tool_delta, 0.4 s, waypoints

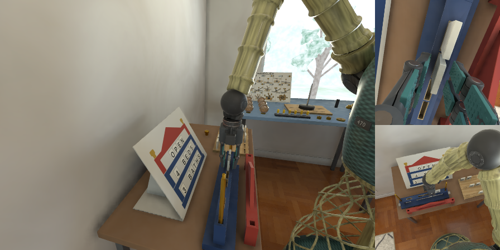R 152 395 578, 0 100 0, 96 0 -28, 30. Camera 515, -1 39 92, 100 2 0

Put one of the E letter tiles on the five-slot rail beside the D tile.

R504494461500500500500
